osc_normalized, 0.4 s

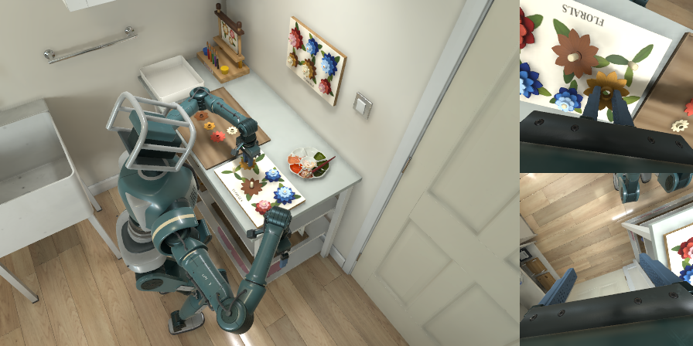R 330 -337 182, 0 1 -100, -1 100 1, 110. L 416 126 102, 0 0 -100, -27 96 0, 21. Base. Camera 35 -843 1335, 26 57 -78, 92 -39 2

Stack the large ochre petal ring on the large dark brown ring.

[0.000, 0.000, 0.000, 0.000, 0.000, 0.000, -1.00, -0.029, -0.163, 0.003, 0.003, 0.000, 0.013, 0.71, 0.000, 0.000, 0.000]
